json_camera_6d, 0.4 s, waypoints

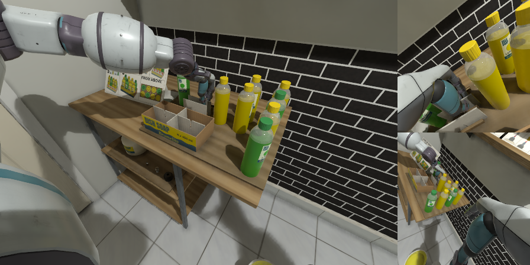R 377 6 158, 0 76 65, 1 -65 76, 119, tips 21 -14 152, 30 130 154, 6 130 155. L 30 -147 726, 3 70 71, -54 61 -58, 8, tips 22 -44 153, 30 -73 155, 6 -73 155. Base. Camera 451, 0 -76 -65
{"right": {"position": [0.377, 0.006, 0.158], "rotation": [-1.000, -0.004, 0.005, 0.006, -0.653, 0.757], "gripper": 0.119, "thumb": [0.021, -0.014, 0.152], "index": [0.030, 0.130, 0.154], "middle": [0.006, 0.130, 0.155]}, "left": {"position": [0.030, -0.147, 0.726], "rotation": [0.843, 0.364, -0.397, -0.537, 0.609, -0.583], "gripper": 0.008, "thumb": [0.022, -0.044, 0.153], "index": [0.030, -0.073, 0.155], "middle": [0.006, -0.073, 0.155]}, "base": [0.000, 0.000, 0.000]}

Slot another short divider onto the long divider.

{"right": {"position": [0.377, 0.006, 0.158], "rotation": [-1.000, -0.004, 0.005, 0.006, -0.653, 0.757], "gripper": 0.119, "thumb": [0.021, -0.014, 0.152], "index": [0.030, 0.130, 0.154], "middle": [0.006, 0.130, 0.155]}, "left": {"position": [0.030, -0.147, 0.726], "rotation": [0.843, 0.364, -0.397, -0.537, 0.609, -0.583], "gripper": 0.000, "thumb": [0.022, -0.052, 0.154], "index": [0.030, -0.065, 0.155], "middle": [0.006, -0.065, 0.155]}, "base": [0.000, 0.000, 0.000]}
